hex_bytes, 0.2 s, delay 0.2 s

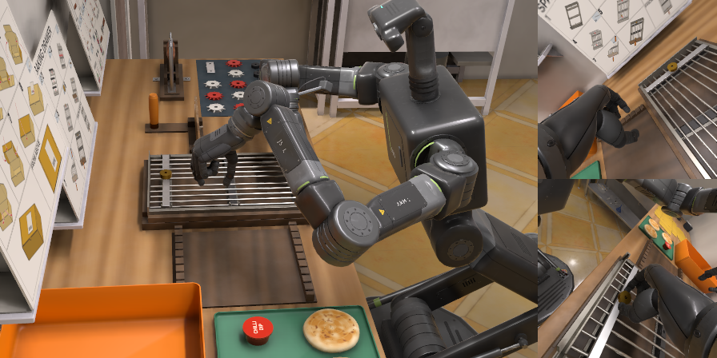R 105 917 1474, 0 100 0, 21 0 -98, 11, tips 15 29 124, 15 66 125, 7 45 63, -10 43 56, -22 42 51. L -77 836 1287, 0 100 0, 100 0 4, 24, tips 15 -18 124, 15 -69 125, 6 -44 73, -10 -40 65, -21 -39 58. Base. Camera 1803, 3 54 84, 100 -5 0

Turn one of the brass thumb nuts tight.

800800800800800800FFF8008008008008008008008008008008008008008008009A07388588017FB624C2680180C7FE8017E47FD800800800800800800800800800800800800
